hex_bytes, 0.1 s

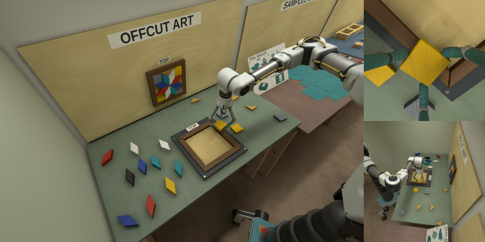R 180 709 634, 0 100 0, -76 0 65, 59, tips 0 -34 199, 33 18 200, -32 17 200. Base. Camera 788, -4 73 68, 100 5 0

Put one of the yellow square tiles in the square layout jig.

87084E83B7FB7F880BBF4800800800800800800800800800800800800
